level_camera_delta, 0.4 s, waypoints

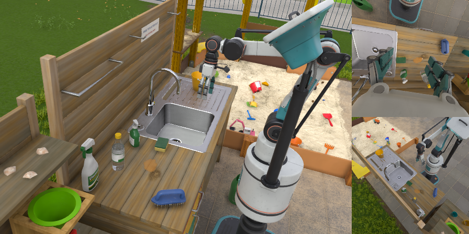R 217 732 1428, -4 99 -12, -38 -13 -92, 94. Camera 1945, 5 53 85, 100 -9 0

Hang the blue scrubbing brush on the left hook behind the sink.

R457597470488494505491
